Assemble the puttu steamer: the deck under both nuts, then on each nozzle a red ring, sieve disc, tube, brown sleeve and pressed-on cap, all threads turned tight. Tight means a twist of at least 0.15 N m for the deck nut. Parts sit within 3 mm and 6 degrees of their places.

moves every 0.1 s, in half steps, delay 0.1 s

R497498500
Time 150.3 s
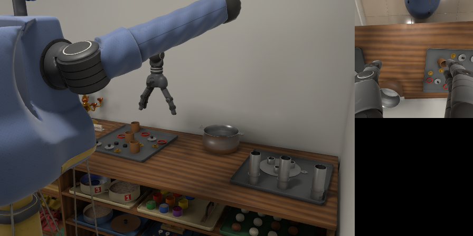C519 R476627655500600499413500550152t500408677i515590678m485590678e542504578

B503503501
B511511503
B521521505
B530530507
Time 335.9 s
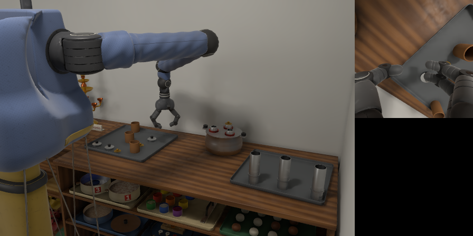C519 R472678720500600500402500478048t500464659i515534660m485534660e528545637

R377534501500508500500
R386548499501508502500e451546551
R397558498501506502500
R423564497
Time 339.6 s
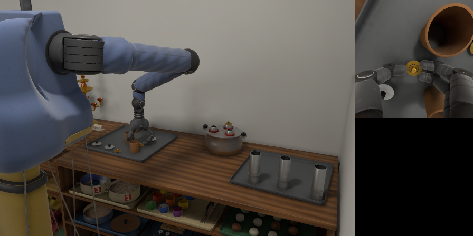C519 R445705720500600500401500483028t500472658i515523660m485522660e511567652

Rt500503499i500498499m500500499
Ri500497499m500499500
Rt500503500
Rt500503499m500498500
Rt500504499i500498500
hold
R497494500m500497500
R497484500i500497499m500497499
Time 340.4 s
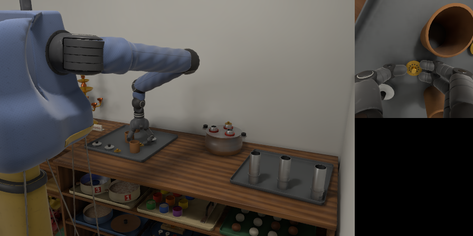C519 R445705720500600500401500483026t500473659i515522660m485522660e511567652

R499466498
R502446499
R509420496
R522402493e530442480
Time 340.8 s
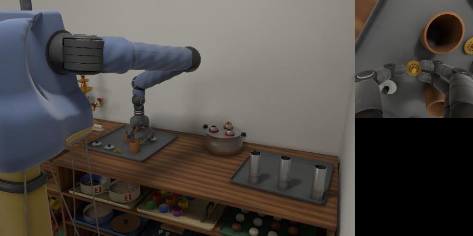C519 R446696720500600500401500483026t500474659i515522660m485522660e514561650

R547396490e542434466
R571402485e552434452
R596422479e558446440
R611442476e559460435
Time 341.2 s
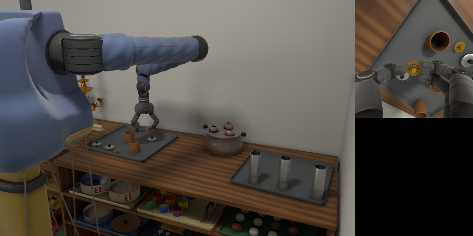C519 R458676718500600501401500483026t500474659i515522660m485522660e525547640

R622460473e560470429
R623474475e555478430
R626484475e549486432
R626486475e543490434
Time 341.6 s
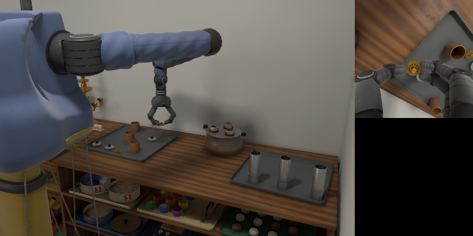C519 R484669713500600500401500483026t500474659i515522660m485522660e537541625

R627484474499502498500e538488437
R626484472e534490441
R627482474e530490443
R626486472e527494446
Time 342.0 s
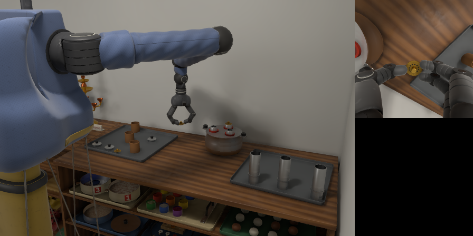C519 R516666707500600500401500484026t500474659i515522660m485522660e545538611

R624484473e523494451
R624484473e520492456
R626484472e514492465
R624486473
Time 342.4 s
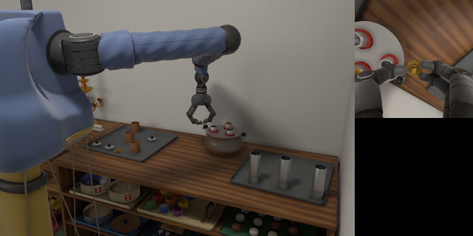C519 R543663701499600500401499484026t500474659i515522660m485522660e549536601

R621486476
R609492477
R589504479
R568514485500502497500
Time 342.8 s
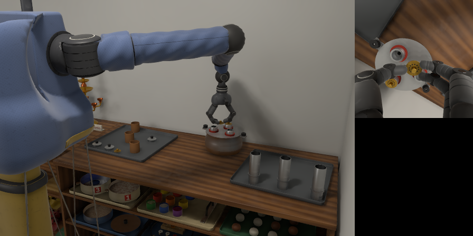C519 R567663697499600500401499484026t500474659i515522660m485522660e551537596

R540522490e499516508
R516526495e497518512
R502516499e497512512
hold
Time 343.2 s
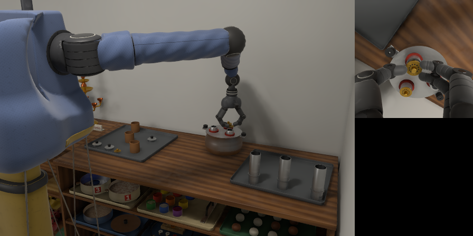C519 R573668696500600500401500485026t500474659i515522660m485522660e551539597

hold
hold
hold
hold
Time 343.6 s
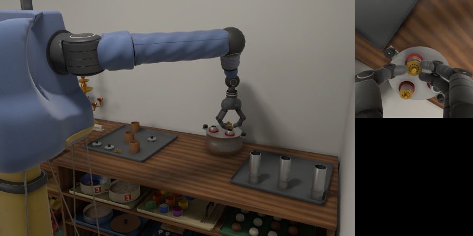C519 R573668696500600500401500485026t500474659i515522660m485522660e551539597

hold
hold
R494496499
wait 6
R497500500
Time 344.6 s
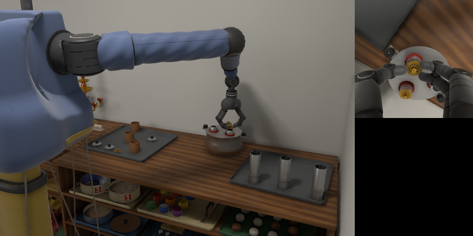C519 R573668696500600500401500485026t500474659i515522660m485522660e551539597

R497504500
R497506500
R497506500
R497504500
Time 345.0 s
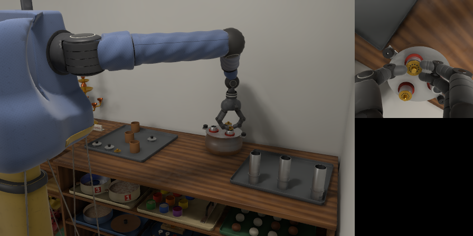C519 R573670696500600500401500485026t500474659i515522660m485522660e551540598

R496502498
R496500498
R497498500
hold
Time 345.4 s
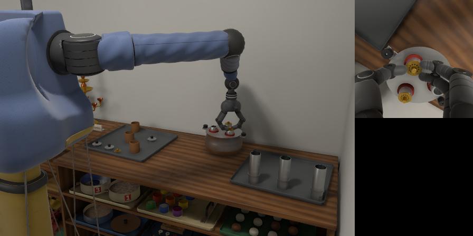C519 R573671696500600500401500485026t500474659i515522660m485522660e551540598

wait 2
Rt500502499i500499499m500499499
R497494500t500499500i500499500m500499500
R497492500t500498500i500502500m500502500
Rt500497500i500503500m500503500
R496490498t500496500i500505500m500505500
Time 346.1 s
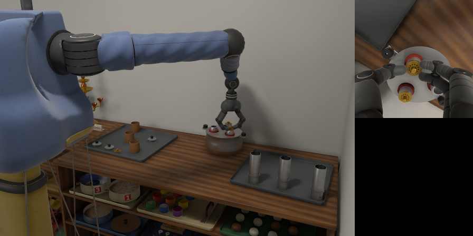C519 R573670696500600500401500485029t500472659i515523660m485523660e551540598

R496486498t500493500i500509500m500509500
R494468499t500490505i500517509m500516509
R487452499500498500500t500485515i500517516m500517516
R466444500t500485517
